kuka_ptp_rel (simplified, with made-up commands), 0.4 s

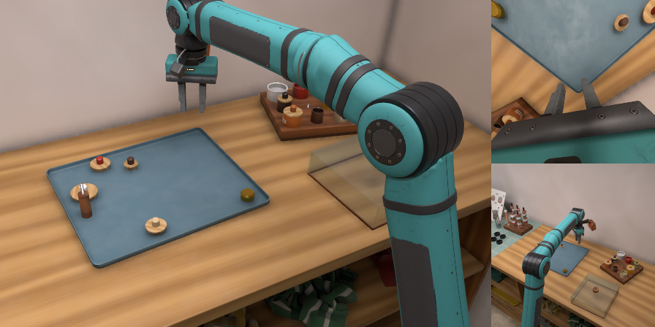R joints -32 17 77 0 86 42, 715 412 132, 0 0 -100, 17 98 0, 32. Base. Camera -353 460 748, 80 -13 -59, -13 -99 4

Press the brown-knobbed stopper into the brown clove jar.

PTP_REL {A1 -6.52, A2 2.63, A3 -2.59, A4 -0.34, A5 0.08, A6 5.86}
